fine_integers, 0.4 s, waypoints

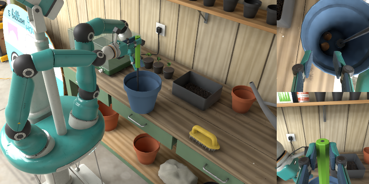R 218 390 1337, -1 100 0, 100 1 0, 23. L 151 481 1125, 52 5 -85, 9 -100 0, 40. Camera 1077 -462 1938, -56 57 -60, 71 70 0
21824,39025,133724,-12007,-12090,-12076,2342,15114,48121,112451,-29983,-1355,-8385,3997

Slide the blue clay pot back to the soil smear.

21830,39020,133713,-12005,-12105,-12086,1212,14365,49123,112483,-28419,-8143,-6453,3997
